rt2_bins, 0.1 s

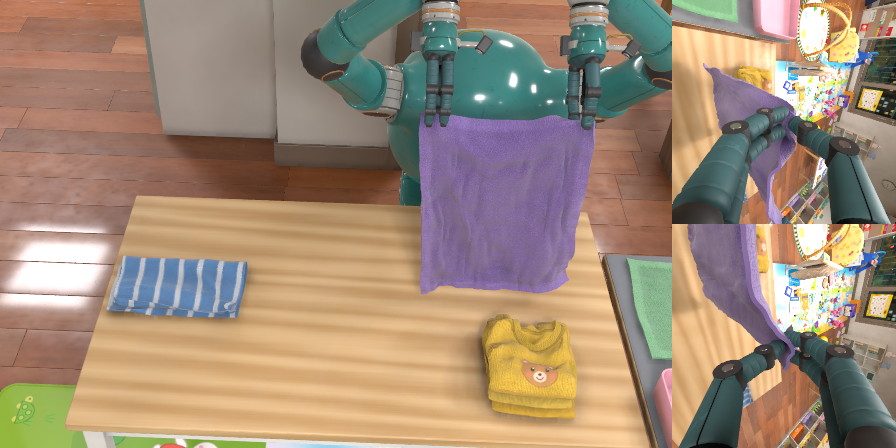R 570 -156 1200, 67 -1 -74, 74 0 67, 0, tips 0 -8 145, 12 7 146, -12 7 147. L 566 80 1199, 67 0 -74, 74 -1 67, 0, tips 0 12 146, 12 -2 147, -12 -4 146. Base. Camera 1680 -295 1993, -73 -1 -68, -3 100 2

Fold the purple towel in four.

0 128 128 128 128 128 128 255 128 128 128 128 128 128 128 128 128 128 128 128 128 128 128 255 128 128 128 128 128 128 128 128 128 128 128 128
